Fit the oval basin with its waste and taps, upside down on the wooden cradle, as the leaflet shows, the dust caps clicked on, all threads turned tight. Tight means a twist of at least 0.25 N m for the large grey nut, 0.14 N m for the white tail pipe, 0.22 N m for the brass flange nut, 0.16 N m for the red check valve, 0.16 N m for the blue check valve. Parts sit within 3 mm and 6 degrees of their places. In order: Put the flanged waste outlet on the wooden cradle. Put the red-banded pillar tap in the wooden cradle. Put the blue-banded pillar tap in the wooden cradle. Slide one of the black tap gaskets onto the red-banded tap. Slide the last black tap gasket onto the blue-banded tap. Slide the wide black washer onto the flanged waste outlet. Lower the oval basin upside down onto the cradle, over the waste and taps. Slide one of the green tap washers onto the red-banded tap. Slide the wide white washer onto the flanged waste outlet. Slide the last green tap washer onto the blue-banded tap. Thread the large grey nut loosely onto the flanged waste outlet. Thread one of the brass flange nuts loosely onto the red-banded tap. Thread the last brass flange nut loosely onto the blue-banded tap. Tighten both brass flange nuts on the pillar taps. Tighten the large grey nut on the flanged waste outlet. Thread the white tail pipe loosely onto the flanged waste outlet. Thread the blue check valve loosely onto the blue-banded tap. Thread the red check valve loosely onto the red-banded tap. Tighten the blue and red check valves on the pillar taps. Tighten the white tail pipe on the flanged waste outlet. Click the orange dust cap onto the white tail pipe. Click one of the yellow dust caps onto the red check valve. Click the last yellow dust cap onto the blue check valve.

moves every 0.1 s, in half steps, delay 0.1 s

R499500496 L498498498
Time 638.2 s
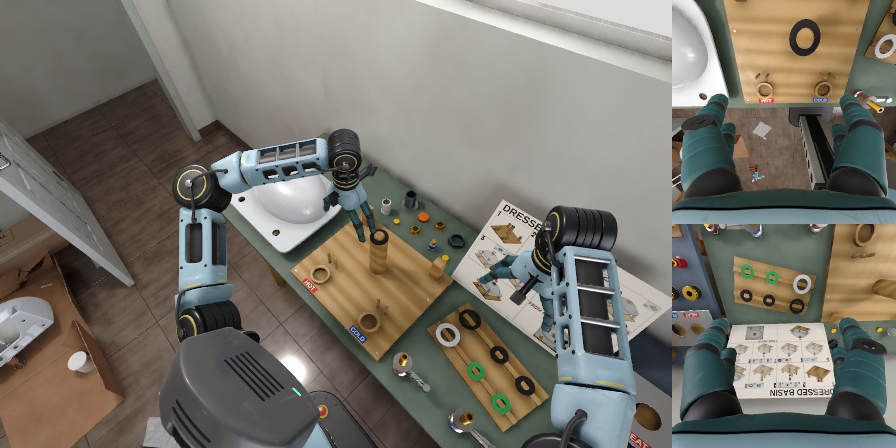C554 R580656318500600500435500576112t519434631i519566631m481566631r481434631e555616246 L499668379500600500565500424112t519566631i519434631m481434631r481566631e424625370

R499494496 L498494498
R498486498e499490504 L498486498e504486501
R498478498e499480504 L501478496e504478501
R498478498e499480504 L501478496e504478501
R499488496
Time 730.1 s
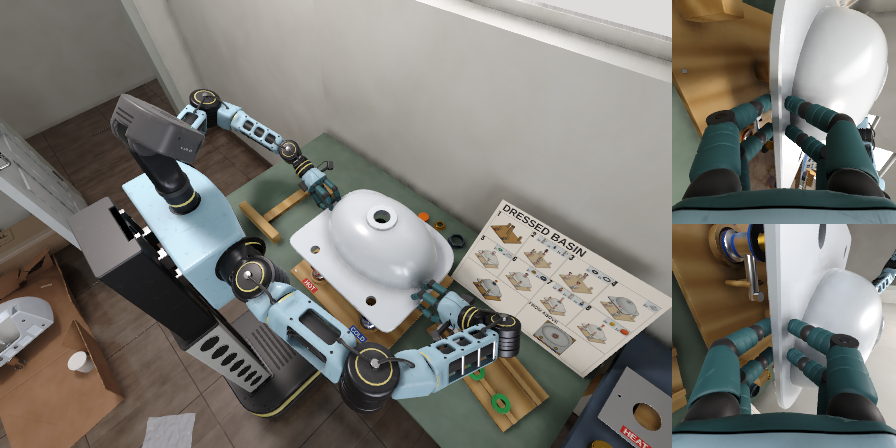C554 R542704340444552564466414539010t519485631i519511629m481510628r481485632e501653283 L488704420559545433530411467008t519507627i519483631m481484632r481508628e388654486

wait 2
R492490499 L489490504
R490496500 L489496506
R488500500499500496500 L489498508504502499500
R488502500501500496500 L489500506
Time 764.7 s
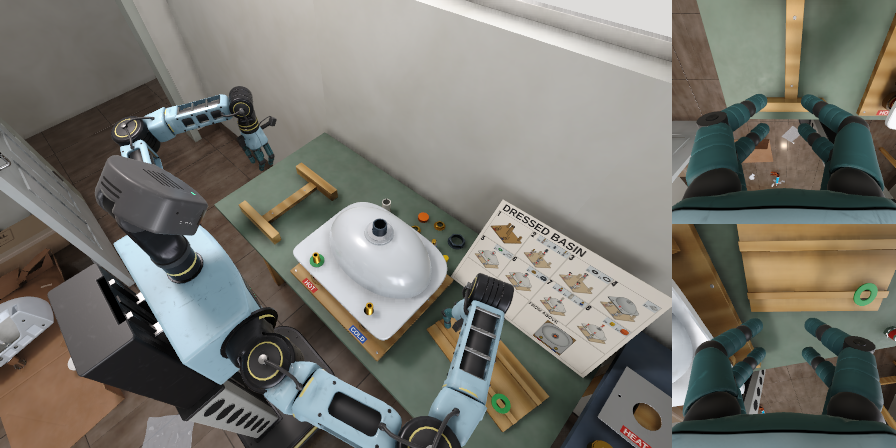C554 R568713313499600500547501412043t519470631i519530631m481529631r481470631e521652252 L429689460500600500566500425035t519525631i519475631m481475631r481525631e355642439

R582588375
R577584382e504510503
R569574393
R556558413
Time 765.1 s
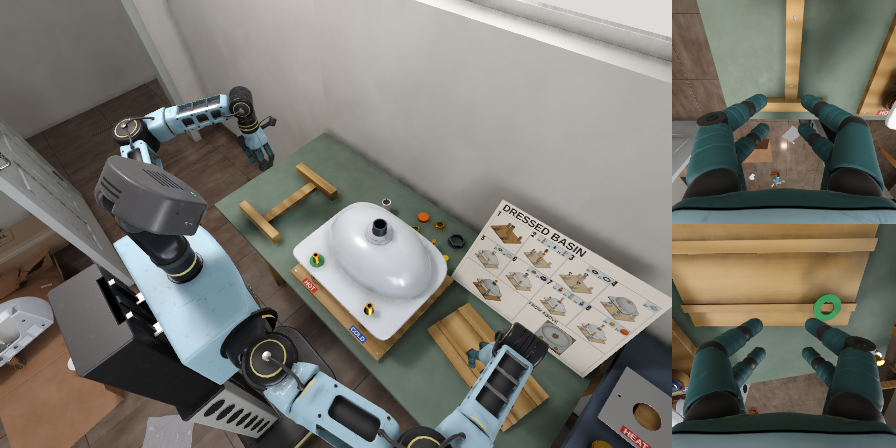C554 R581728293499600500547501412043t519470631i519530631m481529631r481470631e520654252 L429689460500600500566500425035t519525631i519475631m481475631r481525631e355642439

R540542437
R526526460
R514514478
R507506491
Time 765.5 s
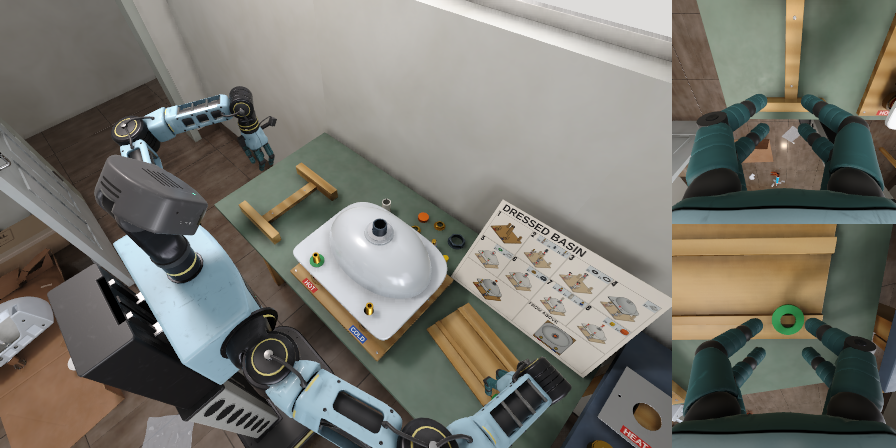C554 R588735283499600500547500412043t519470631i519530631m481529631r481470631e522655254 L429689460500600500566500425035t519525631i519475631m481475631r481525631e355642439

hold
hold
hold
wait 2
R496498501
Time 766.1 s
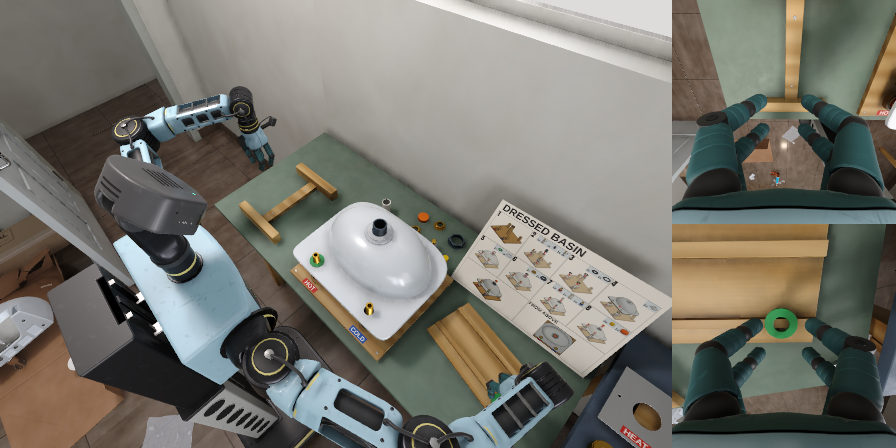C554 R589736282500600500547500412043t519470631i519530631m481529631r481470631e522655254 L429689460500600500566500425035t519525631i519475631m481475631r481525631e355642439

hold
R496498501
hold
hold
R498498500
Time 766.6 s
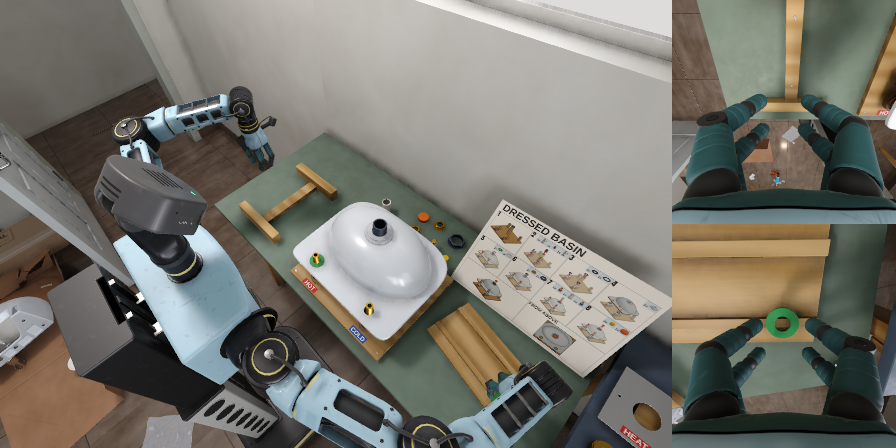C554 R589736282500600500547500412043t519470631i519530631m481529631r481470631e522655254 L429689460500600500566500425035t519525631i519475631m481475631r481525631e355642439

hold
R498500500
R500514502
R501528506
R501542506
R501546504
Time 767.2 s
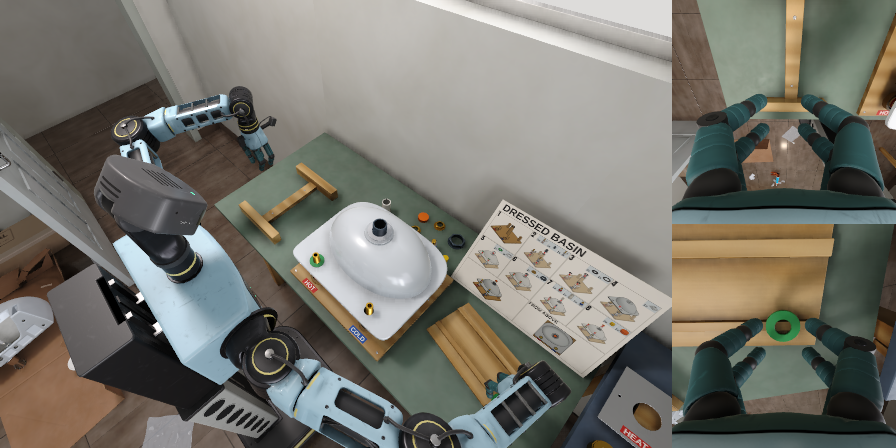C554 R589740283500600500547500412043t519470631i519530631m481529631r481470631e523657256 L429689460500600500566500425035t519525631i519475631m481475631r481525631e355642439

R498540500
R498530500t500506500i500495500m500495500r500506500
hold
R498506500t500506500i500494500r500506500
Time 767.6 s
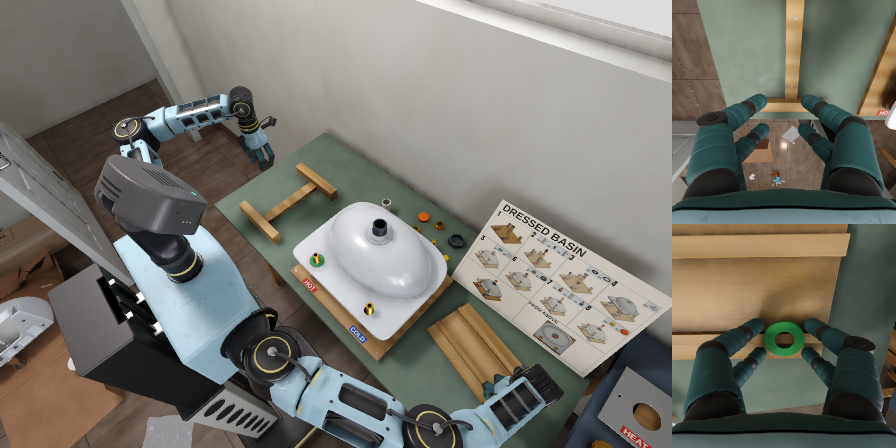C554 R589745283500600500547500412036t519474631i519527631m481526631r481474631e524659258 L429689460500600500566500425035t519525631i519475631m481475631r481525631e355642439

R498502500500498500500t500505500i500494500m500495500r500506500
Rt500502499i500498499m500499500r500502499
Rt500505499i500494499m500495499r500506499
Rt500504499
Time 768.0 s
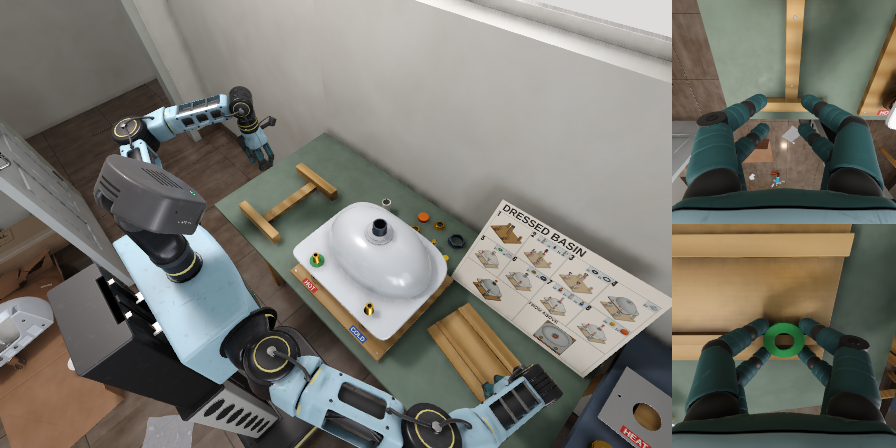C554 R589746283500600500547500412029t519478631i519523631m481523631r481477631e524659259 L429689460500600500566500425035t519525631i519475631m481475631r481525631e355642439

Ri500495499m500495499r500506499
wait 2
R496476501
R487452506
R460430526
R430422546
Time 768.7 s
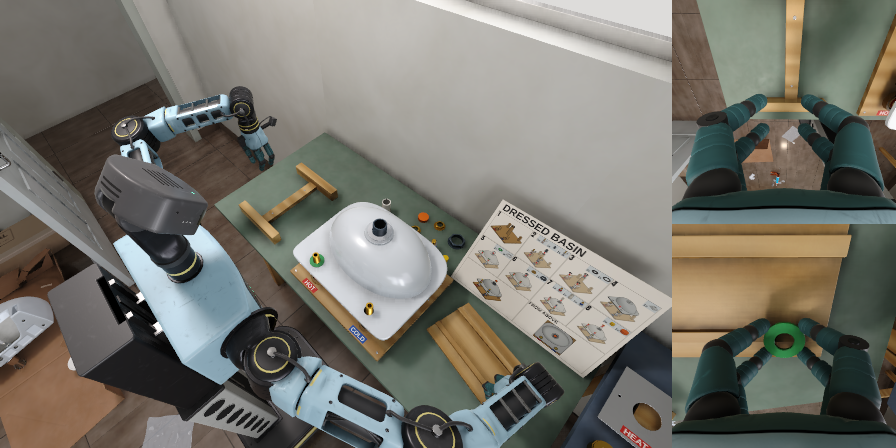C554 R588741284500600500547500412028t519478631i519523631m481523631r481478631e522656255 L429689460500600500566500425035t519525631i519475631m481475631r481525631e355642439

R401422568
R384422581
R375426588
R371426590
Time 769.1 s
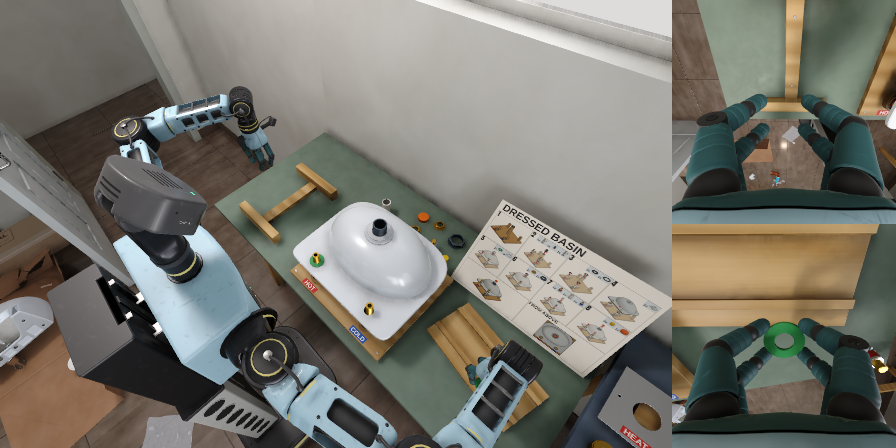C554 R572729295501600500548499412028t519478631i519523631m481523631r481478631e516653246 L429689460500600500566500425035t519525631i519475631m481475631r481525631e355642439

R371428590
R369428589
R371428590
R371426590
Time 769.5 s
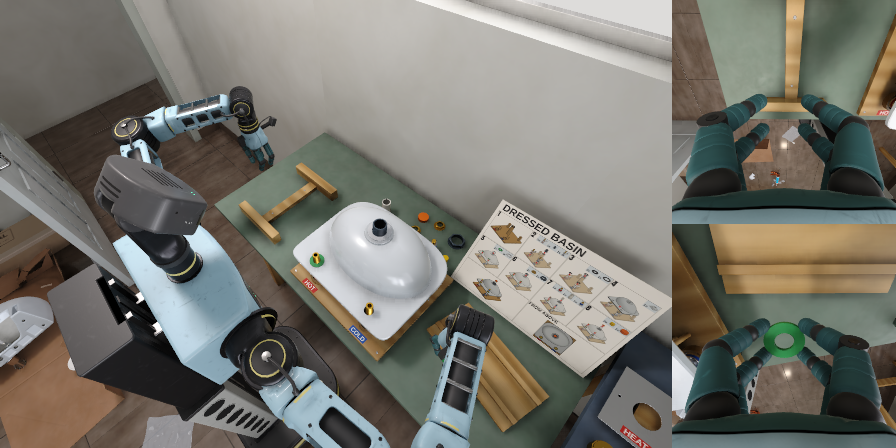C554 R551717310501600500548499412028t519478631i519523631m481523631r481478631e515652244 L429689460500600500566500425035t519525631i519475631m481475631r481525631e355642439

R371428590e530482539 Le502500498
R371428592
R378432597
R386442600
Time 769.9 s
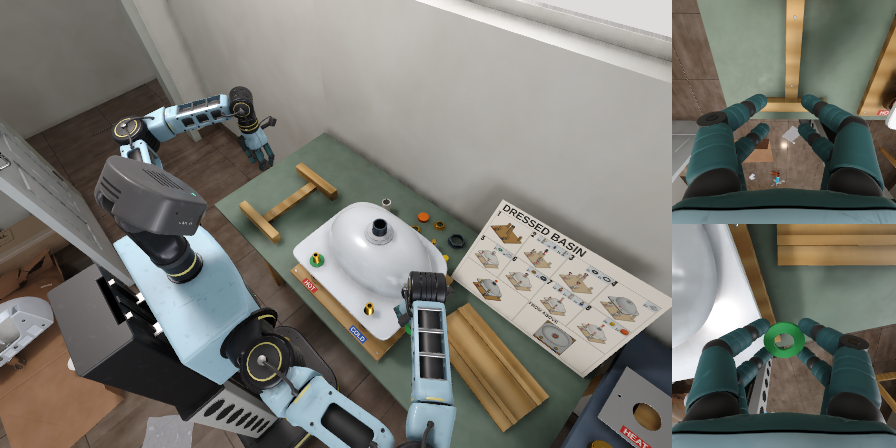C554 R531705326501600500547500412028t519478631i519523631m481523631r481478631e520649252 L429689460500600500566500425035t519525631i519475631m481475631r481525631e355642439

R397484579
R413524553
R438546525
R463546506
